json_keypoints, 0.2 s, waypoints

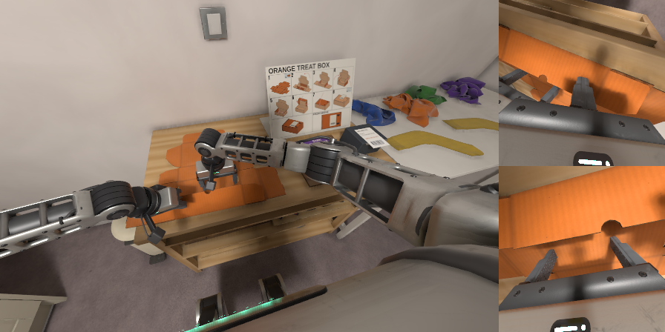R 469 -4 15, 7 0 -100, 1 100 0, 100. L 399 120 43, 32 -35 -88, 9 94 -34, 0. Base. Head -15 50. Camera 112 -20 517, 62 -17 -76, -26 -97 0
{"right": {"points": [460.3, -4.0, 135.0, 468.1, -64.0, 15.3, 469.3, 55.8, 15.3]}, "left": {"points": [361.1, 162.1, 149.1, 400.3, 129.7, 40.0, 398.6, 110.9, 46.7]}, "base": [0.0, 0.0, 0.000], "head": [-0.263, 0.872]}

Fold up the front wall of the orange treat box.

{"right": {"points": [457.9, -4.5, 122.2, 463.9, -65.1, 2.7, 464.5, 54.9, 2.1]}, "left": {"points": [367.3, 162.5, 132.9, 404.8, 130.5, 23.1, 403.2, 111.8, 29.8]}}
